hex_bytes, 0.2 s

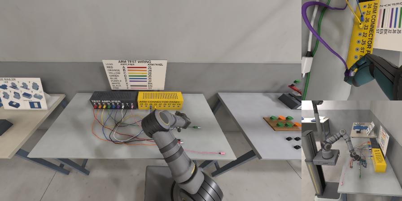R 252 693 526, 59 71 38, -55 0 84, 4, tips 12 26 104, 14 48 106, 6 37 54. Base. Camera 761, 0 70 71, 100 0 0

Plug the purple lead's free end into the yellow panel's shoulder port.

87D90C7686B181C694FFF8168038007FA80A80C80180D7F5800800800
